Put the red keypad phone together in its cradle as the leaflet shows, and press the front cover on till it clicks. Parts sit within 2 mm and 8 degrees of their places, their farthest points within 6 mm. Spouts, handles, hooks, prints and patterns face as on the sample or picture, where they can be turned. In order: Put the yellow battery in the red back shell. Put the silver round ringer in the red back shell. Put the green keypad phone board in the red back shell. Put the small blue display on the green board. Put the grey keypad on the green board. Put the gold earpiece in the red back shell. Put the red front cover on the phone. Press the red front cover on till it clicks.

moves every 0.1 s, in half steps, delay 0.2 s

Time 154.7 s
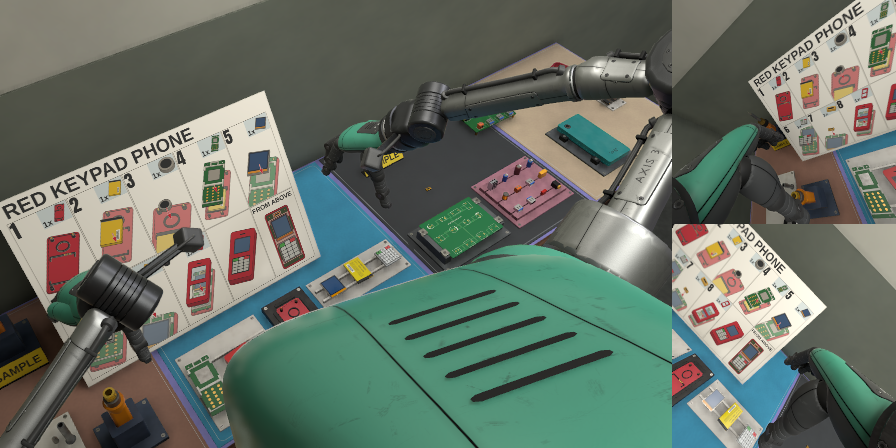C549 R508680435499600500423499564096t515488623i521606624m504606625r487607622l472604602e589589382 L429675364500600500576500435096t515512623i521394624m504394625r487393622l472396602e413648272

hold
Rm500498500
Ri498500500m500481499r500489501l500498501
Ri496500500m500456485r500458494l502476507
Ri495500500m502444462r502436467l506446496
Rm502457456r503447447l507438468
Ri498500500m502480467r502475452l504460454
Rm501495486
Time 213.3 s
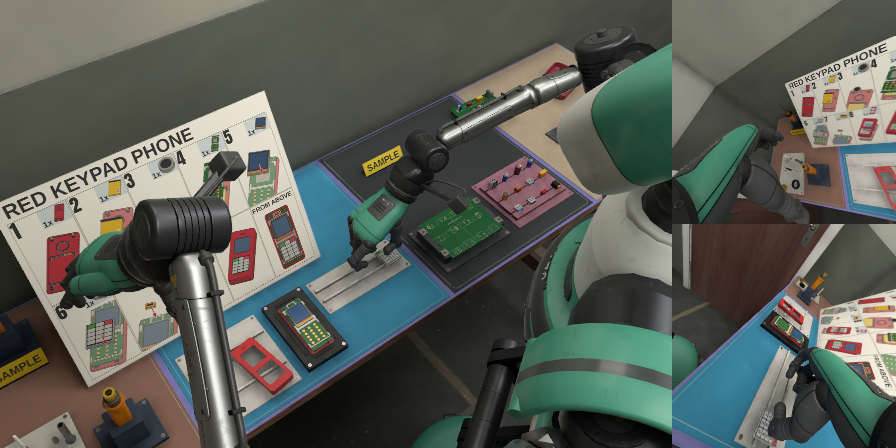C549 R522722432500600499419499441022t517521606i517573608m506544574r490541565l478540558e614646475 L445645354500600500591500459096t515512623i521394624m504394625r487393622l472396602e493636272

R519514514501498499500l501499500
R506510505l500499501
R500506500
hold
hold
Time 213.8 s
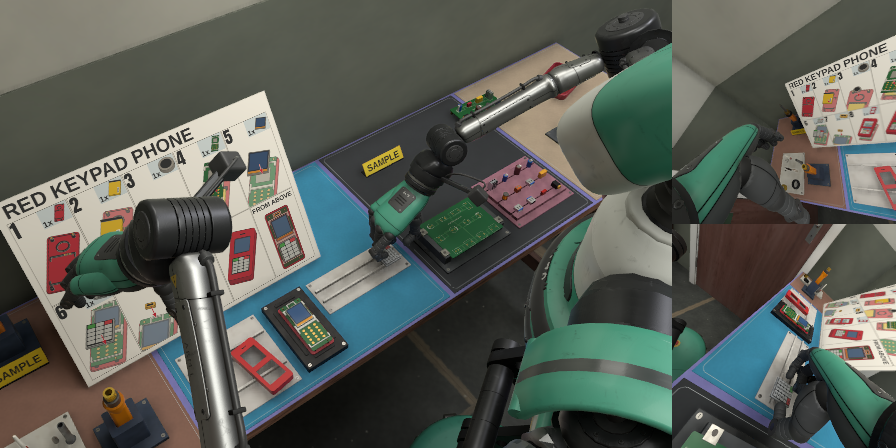C549 R527725436500600500420500441022t517521606i517572608m506544574r490540566l478539559e618642475 L445646354500600500591500459096t515512623i521394624m504394625r487393622l472396602e493636272

hold
R492506500
R484512499500502500500
R486516498
R492518500
R497516500
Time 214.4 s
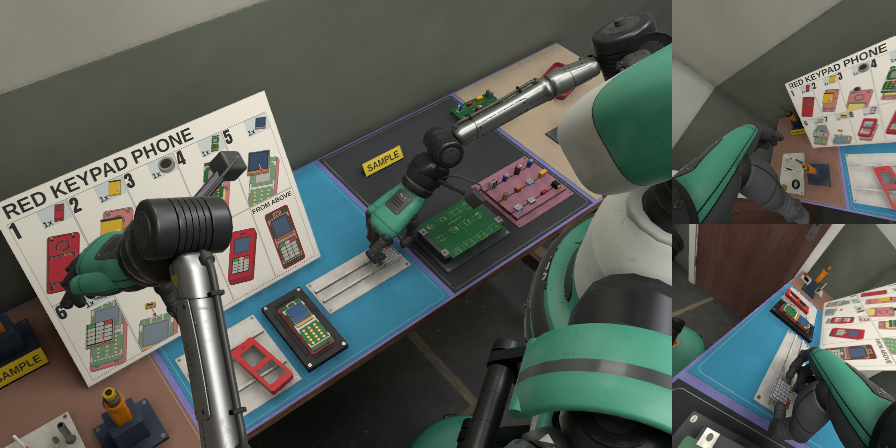C549 R525727436500600500419500441022t517521606i517572608m506544574r490541566l478539560e616645475 L445645354500600500591500459096t515512623i521394624m504394625r487393622l472396602e493636273

R500510500500502500500
hold
hold
hold
R500500500t501505500i501495500
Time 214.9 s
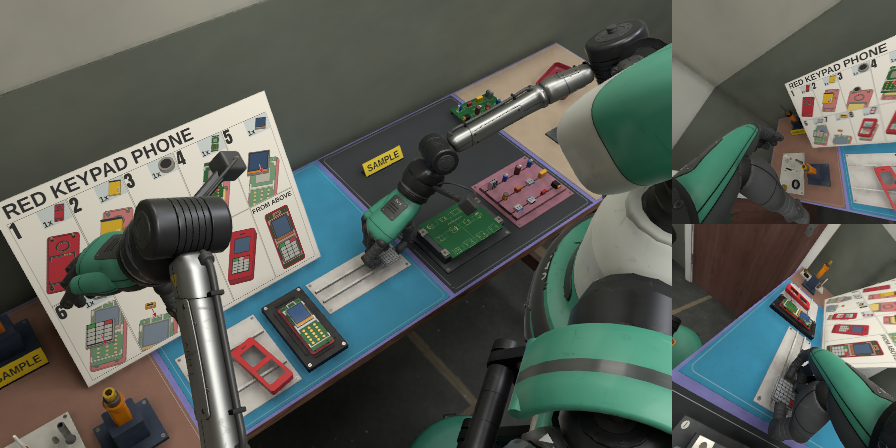C549 R525730436500600500419500442022t517521606i517572608m506544574r490541566l478539560e615647474 L445645354500600500591500459096t515512623i521394624m504394625r487393622l472396602e493636273

R500502500
Ri501495500
Rt499499500i500499500
Rt499501499i500497498m500500499r500500499l501500499
Rt500503499i501496498m500500497r500500497l501500497
R500496500
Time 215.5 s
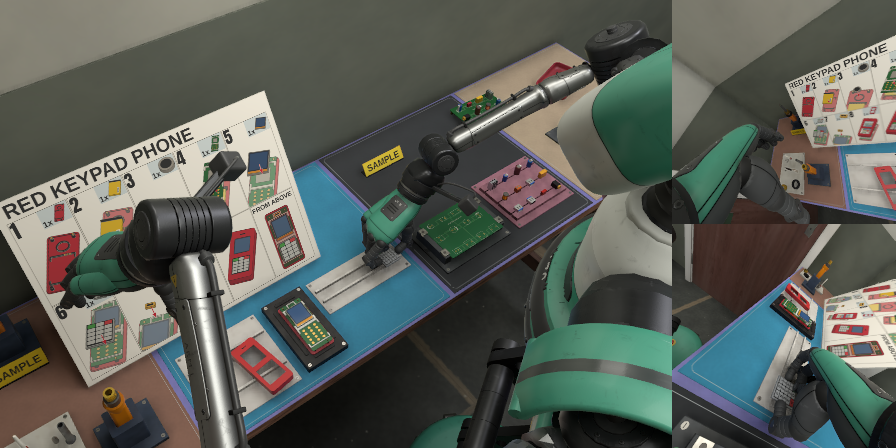C549 R525730436500600500419500442018t517523606i517569608m506544574r490541566l478539560e615647474 L445645354500600500591500459096t515512623i521394624m504394625r487393622l472396602e493636272

R501488499501500501500i501496499m500500497r500500497
R497478495502500504500t500504499m500500497r500500497l501500498
R489468488500500506500i500495499m500500497l501501498
R477466472500500506500m500500497r500500497l500501498
R462472453503500505500m500500497r500500497l500500498
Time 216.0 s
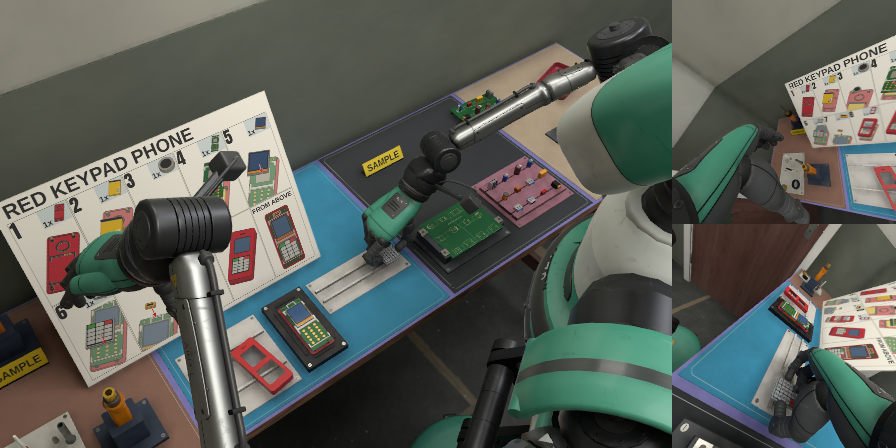C549 R524726435498600500419498442018t517524607i518569608m506544569r490540561l479539556e616645475 L445645354500600500591500459096t515512623i521394624m504394625r487393622l472396602e493636272

R447482434503500505500m500500497r500501497l500500498
R439490421502500507500e441556485
R436496416502500507500e432560477
R434498415502500507500m500501499r500501499l500501499
R433498416502500507500
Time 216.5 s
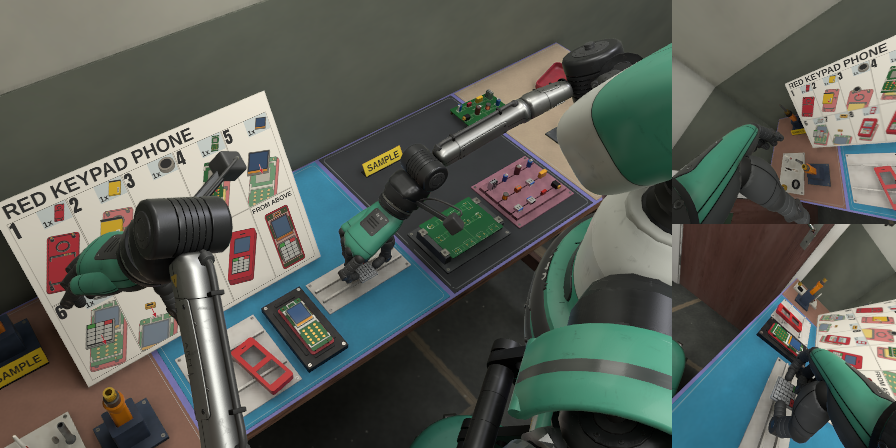C549 R510722417492600502419495442018t517523607i517569608m506544565r490541558l479540553e603657471 L445646354500600500591500459096t515512623i521394624m504394625r487393622l472396602e493636273

R436500416502500507500
R442502424502500507500
R453506439502500507500
R469510459502500507500
R486514480502500507500
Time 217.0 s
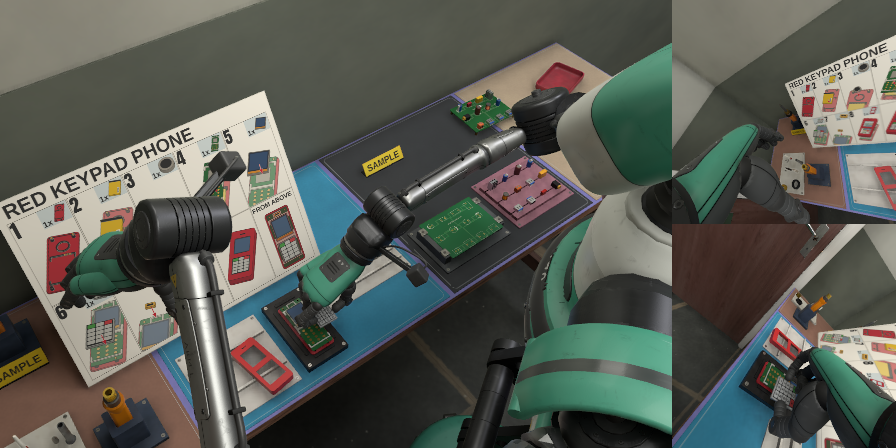C549 R493722397487599504419492442018t517523607i517569608m506545564r490542557l478541552e586671459 L445646354500600500591500459096t515512623i521394624m504394625r487393622l472396602e493636273

R498512493500500506500
R503506500
R501502501
hold
hold
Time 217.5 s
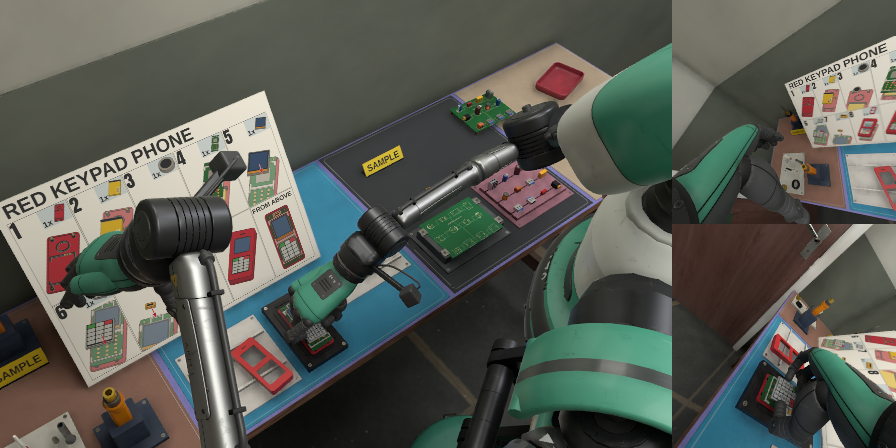C549 R491725394484599505420489442018t517523607i517569608m506545564r490542557l478541552e585674457 L445645354500600500591500459096t515512623i521394624m504394625r487393622l472396602e493636273

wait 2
R503502500491496495500
R503504500487494491500
R501504501491496492500
R500504500
R501502499496500499500
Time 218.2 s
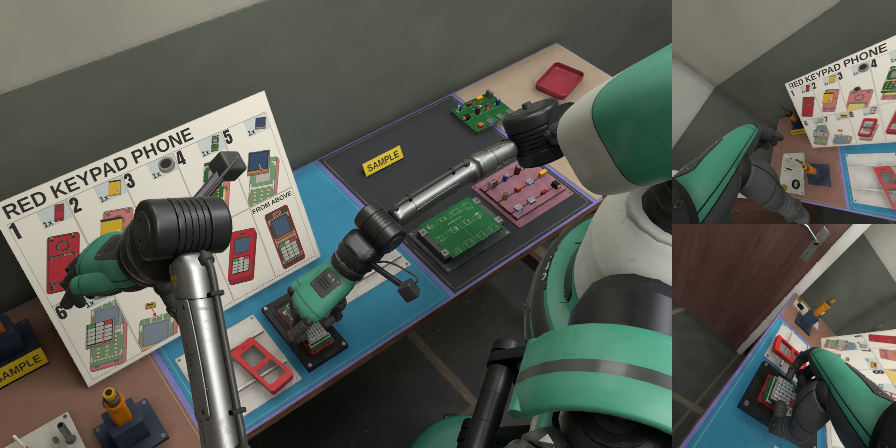C549 R492725394488599498421489440018t517523607i517569608m506545564r490542557l478541552e584672458 L445645354500600500591500459096t515512623i521394624m504394625r487393622l472396602e493636272

R501502499493500496500
R503504500484500488500
R501504501478498483500
R501502501484498488500
R501500501497500495500
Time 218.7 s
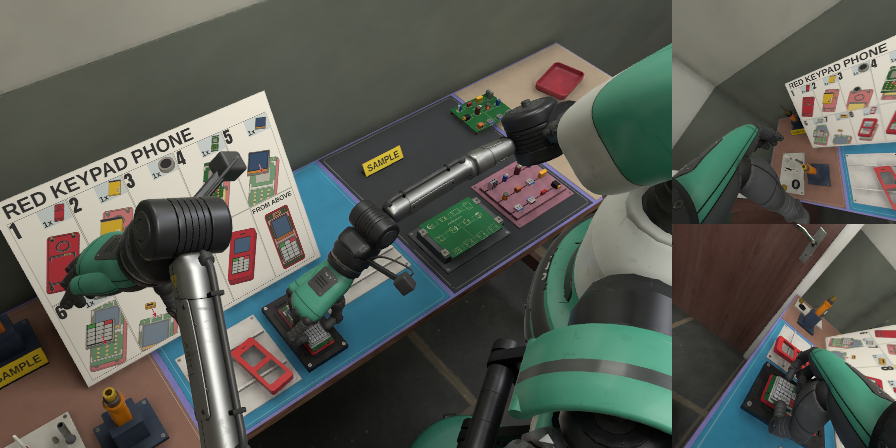C549 R492726393494599489420489441018t517524607i517569608m506545564r490542557l478541552e583671459 L445645354500600500591500459096t515512623i521394624m504394625r487393622l472396602e493636272

R503502503505500494500
R501502501509500490500
R501502501509500490500
R500504500508500491500
R499502501505500497500
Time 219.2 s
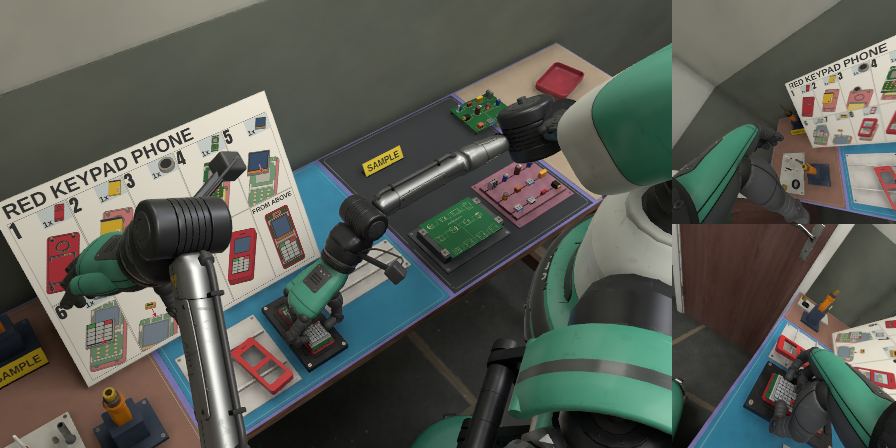C549 R493727393503599489420496440018t517524607i517569608m506545564r490542557l478541552e580671458 L445645354500600500591500459096t515512623i521394624m504394625r487393622l472396602e493636272

R499500501503500503500
hold
hold
hold
hold
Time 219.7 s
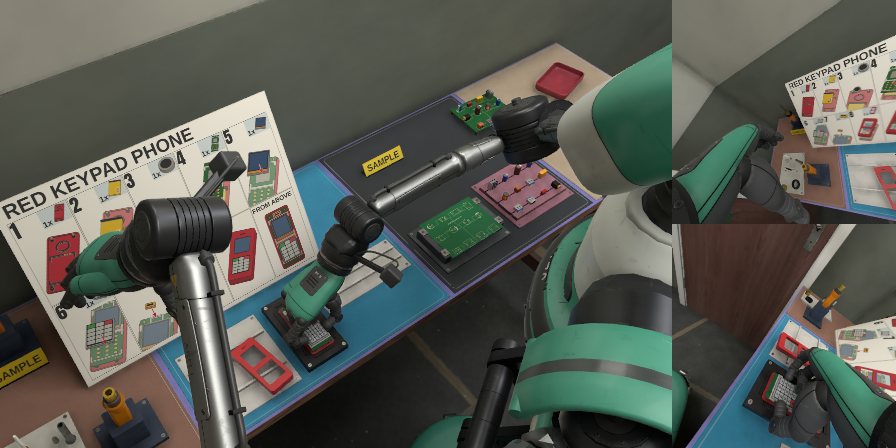C549 R492727394504600492420498440018t517524607i517569608m506545564r490542557l478541552e579671458 L445645354500600500591500459096t515512623i521394624m504394625r487393622l472396602e493636273

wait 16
Rt500503499i500497499
R500498500t500501500i500499500
R500492500499500499500t500499500i500501500
R500484503t500498500i500502500
R503468508497498497500t500497500i500503500
R511454518496496496500t500497500i500504500m500499504r500500502l500499502
R528454544496496496500m500500506r500500504l501498503
R545464570494496495500m500500506r500499503l500499505
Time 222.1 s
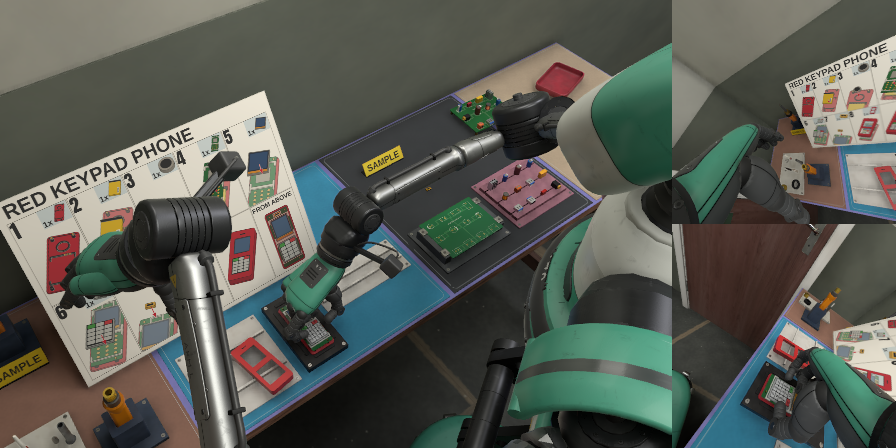C549 R493721396506599490421499439022t517521607i517572608m506545565r490542558l478541553e580668460 L445646354500600500591500459096t515512623i521394624m504394625r487393622l472396602e493636272

R556478585494496495500m500500506r500497504l500499504e565456547
R559492587494494495500m500499504r500498504l500500504
R558500589494494495500m500499503l500500502
R558500589494496495500l501500502
R558500589495496493500r500501501
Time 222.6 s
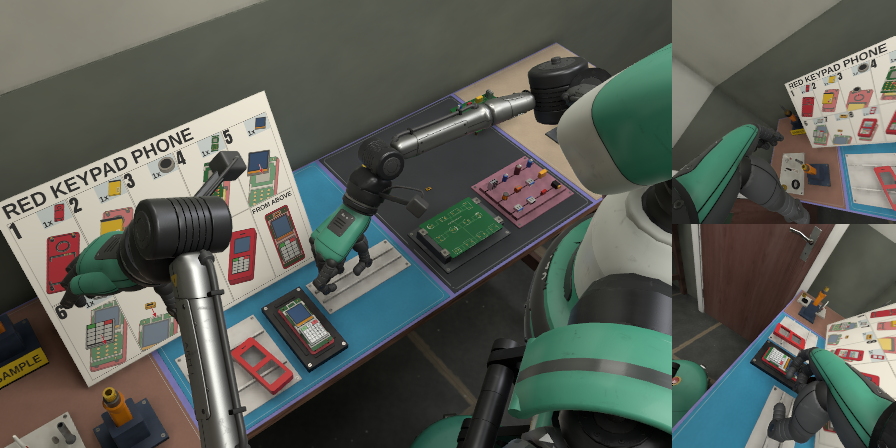C549 R508715417510598486423498436023t517520607i517574608m506543573r490539564l478539559e597658471 L445645354500600500591500459096t515512623i521394624m504394625r487393622l472396602e493636273

R558500589495496493500r500501501
R558502589494496495500r500501501
R559502587494496495500
R559500587495494493500
R556500587495494493500
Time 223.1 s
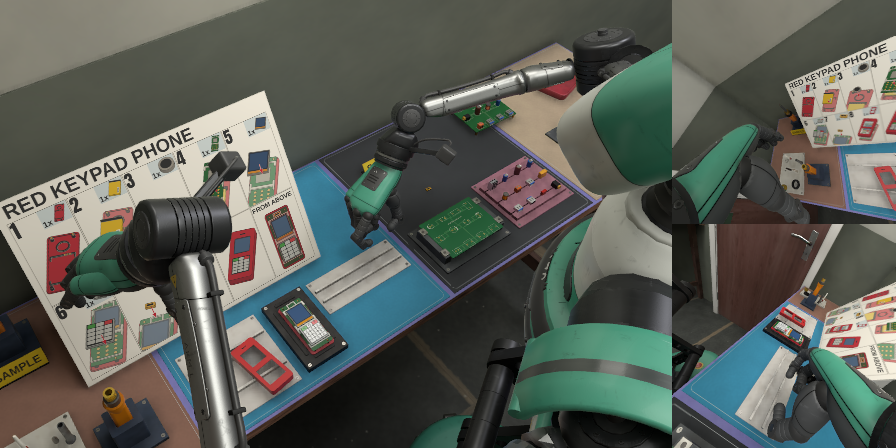C549 R524716441515597481426499433023t517520607i517574608m506543574r490540565l479539560e612647475 L445645354500600500591500459096t515512623i521394624m504394625r487393622l472396602e493636272

R556502587495496493500
R559502587497496495500
R559502587497496495500
R557506586495496493500
R556522582495496493500
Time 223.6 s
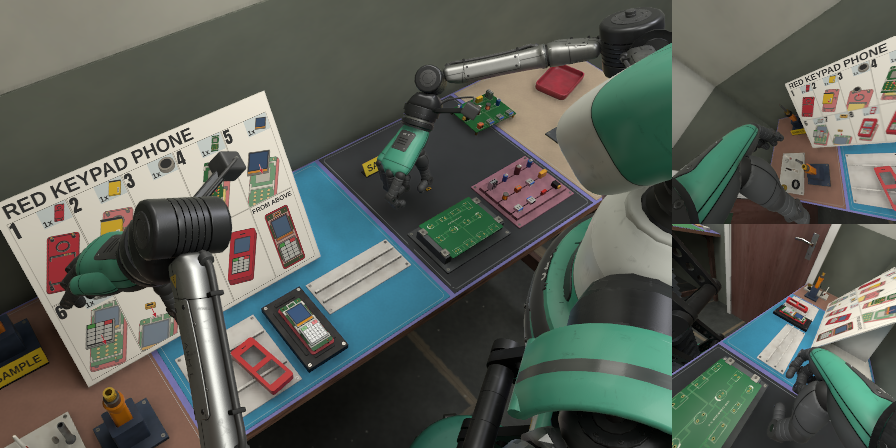C549 R539716465520595478428499430023t517520607i517574608m506543574r490540566l479539560e619640476 L445645354500600500591500459096t515512623i521394624m504394625r487393622l472396602e493636272

R548538572495494493500
R530546548495494493500e474528499
R513546522497496495500
R503532505498496496500
R501516501
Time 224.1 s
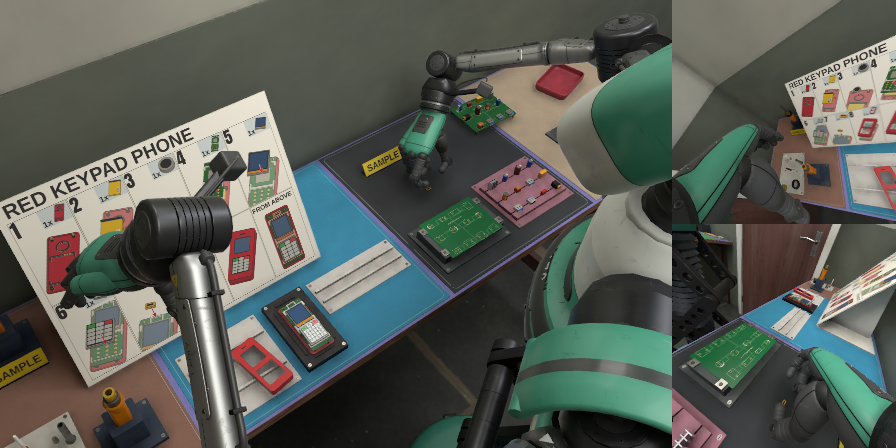C549 R550725480526593475431499428023t517520607i517574608m506543574r490540566l479539560e615645475 L445646354500600500591500459096t515512623i521394624m504394625r487393622l472396602e493636273

R500504500
hold
hold
hold
R497502500500504500500t500506499i500494499
R496506502500512500500t501512500i501489500
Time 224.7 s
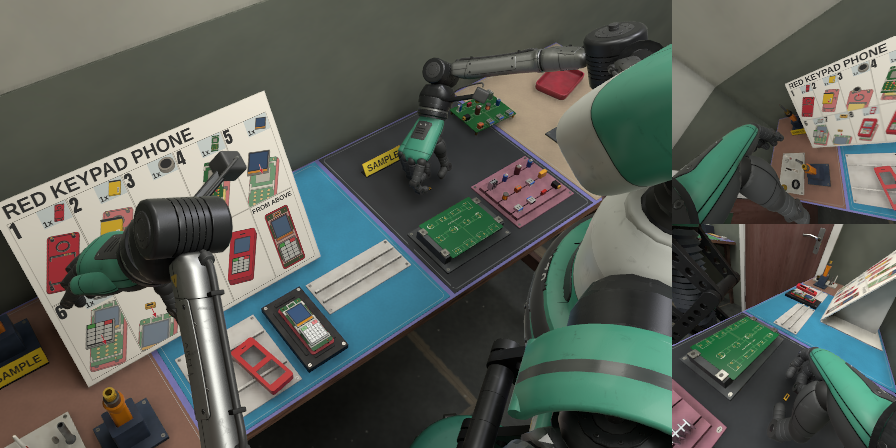C549 R550727481527593475432500427023t517520607i517574608m506543574r490540566l479539560e614647475 L445645354500600500591500459096t515512623i521394624m504394625r487393622l472396602e493636273

R496508502500516500500t500503499i500498499l500500499
R496508502500518500500i500499500l500500499
R494508500500518500500t500501500i500496500l499500500
R494510500500518500500t500501501i500499500l500500501
R497510500500518500500t500501500i501496499m500500499r500500499l500500499
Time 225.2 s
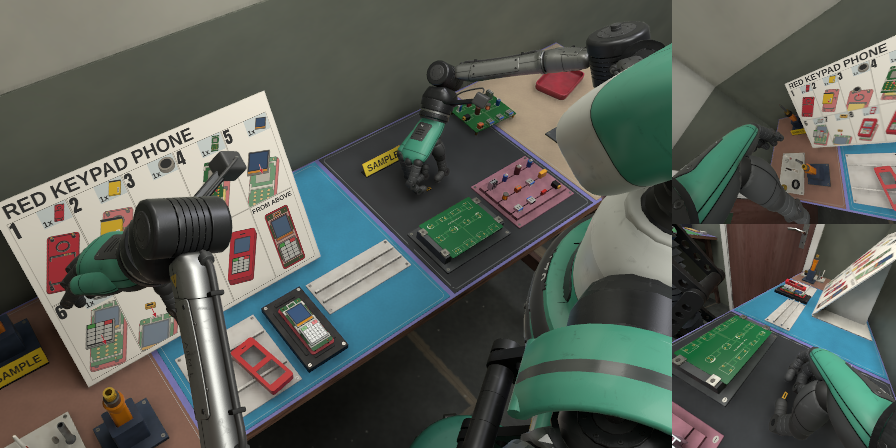C549 R548729481524593471422500437015t517525606i517567608m506543574r490540566l479539559e615647475 L445645354500600500591500459096t515512623i521394624m504394625r487393622l472396602e493636273

R499510501500518500500t500502500i500497500m500500501r500500501l501500500
R499508501500516500500t500504499
R500506500500514500500m500500501
R500504500t500501499i500498499r499500500
R500504500t500499500i500500499
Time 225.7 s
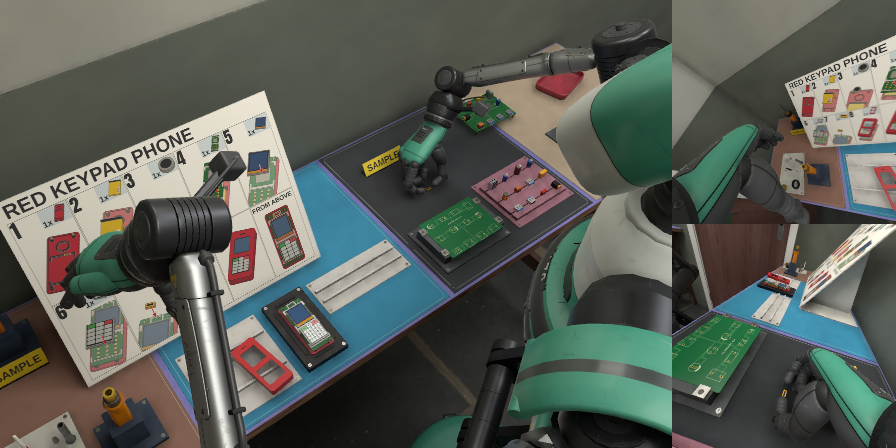C549 R547732481519593467414500450007t517530606i518562608m506543575r490540566l479539559e618646474 L445645354500600500591500459096t515512623i521394624m504394625r487393622l472396602e493636273

R500504500t500499500i500499499
R500504500t501502500i501497499m500500498r500500498l500500499
R500500500t500503499m500500497r500500497l500500497
Rm500500497
Rt500503499m500500497r500500497
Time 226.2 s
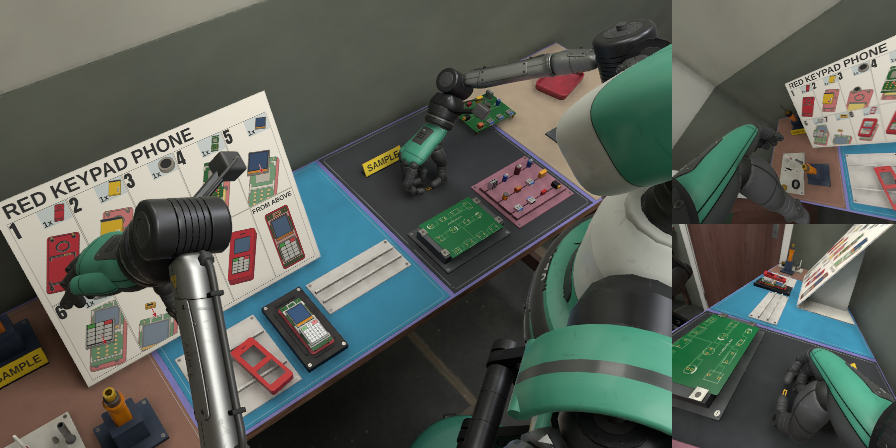C549 R547732481519593467413500450005t518531606i519560607m507543573r490540565l479539558e618646474 L445645354500600500591500459096t515512623i521394624m504394625r487393622l472396602e493636273

Rm500500497r500500497l501501498
R501498499m500500497l501501498
Rt500501500m500500497r500500497l501501498
Rt500498502i499503501m500500505r500501504l500499504
R501498501r500501504
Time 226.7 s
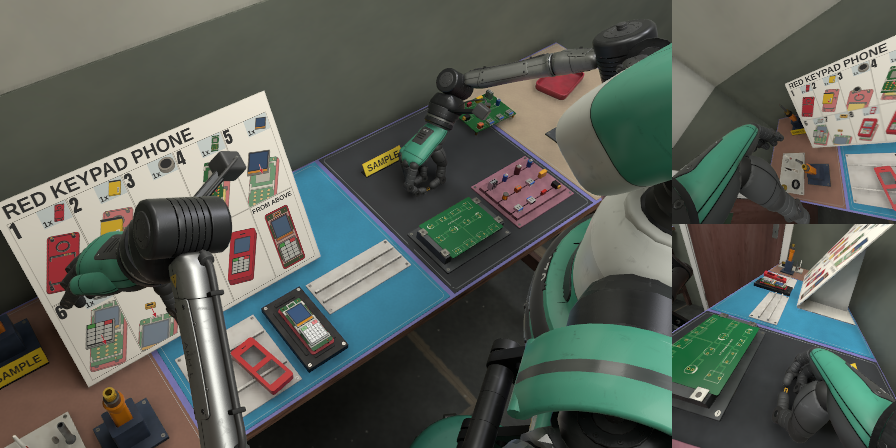C549 R548732481519593467413500450002t518534605i519559606m507543568r490540561l479540555e618646474 L445645354500600500591500459096t515512623i521394624m504394625r487393622l472396602e493636273

R501496501i499503501
Rr500500502
Rt500499500
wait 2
Rt500504500i500496500
Rt500505500i501495500
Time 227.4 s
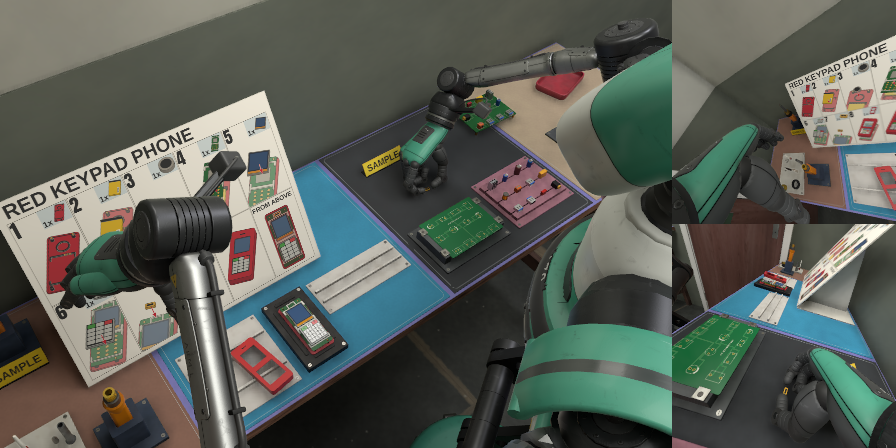C549 R548732481519593467413500450006t518532606i518562608m507543574r490541566l479539559e618645474 L445645354500600500591500459096t515512623i521394624m504394625r487393622l472396602e493636273

hold
R499500501i501495500
Rt500497500i500499500
Rt500500498i500498498m500500499r500500499l500500499
R500496500t500502498i500498498m500500497r500500497l501500497
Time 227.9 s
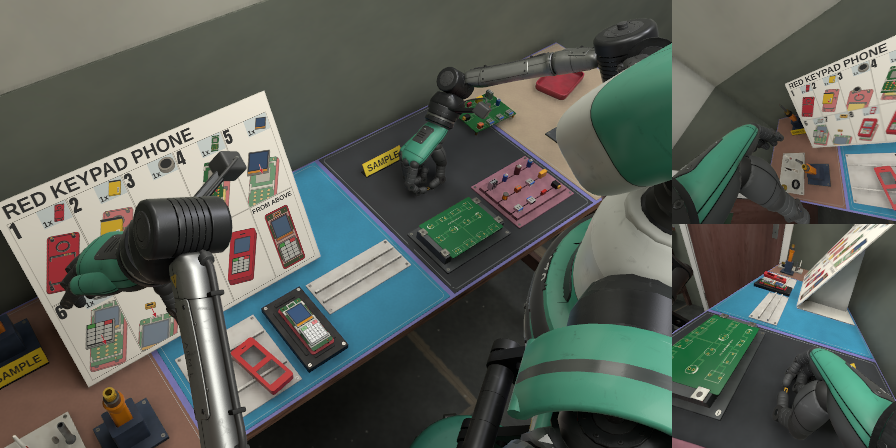C549 R547732481519593467413500450000t518535607i519557608m507543574r490541566l479539559e618646474 L445645354500600500591500459096t515512623i521394624m504394625r487393622l472396602e493636273

R501490499t500504498i500496498
R500480500m500500497r500500497
R497468497m500500497r500500497l501500497
R492454491500498500500m500500497
R482444478m500500497r500500497
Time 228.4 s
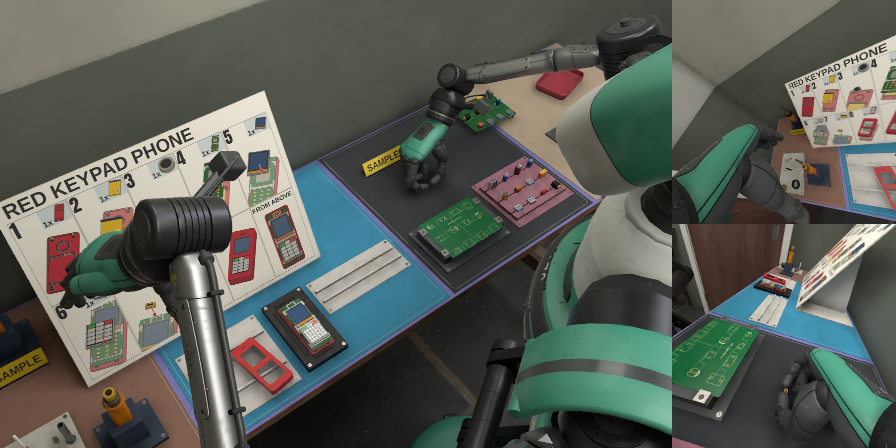C549 R547728481519593467413500450001t517534606i519557607m507543570r490540562l479539556e619643475 L445645354500600500591500459096t515512623i521394624m504394625r487393622l472396602e493636273

R467444462500498500500m500500497l500501498
R450458445
R437474433499498501500m500501498r500501498
R430488425499496501500
R430496422m500501498l500501499
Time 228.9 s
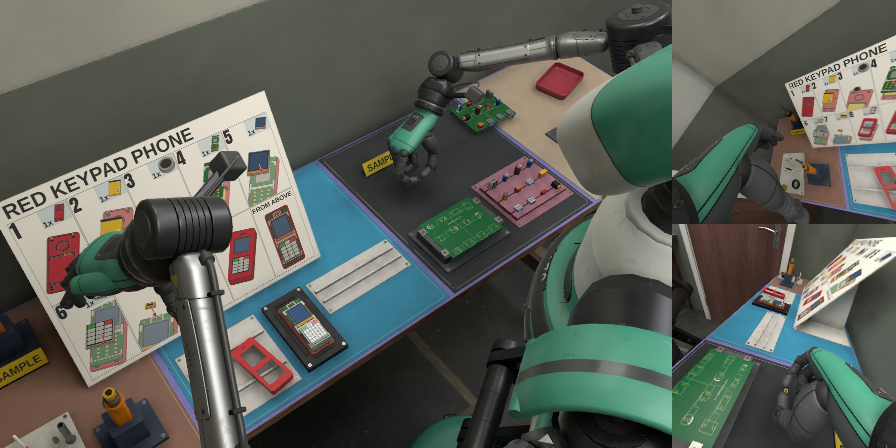C549 R537716469519593468414500449001t517534606i519557607m507544566r490540559l479540553e619640476 L445645354500600500591500459096t515512623i521394624m504394625r487393622l472396602e493636273

R430498422500498500500
R430498422r499501499
R430498422501498501500e449532494
R432500423
R432498423500498503500
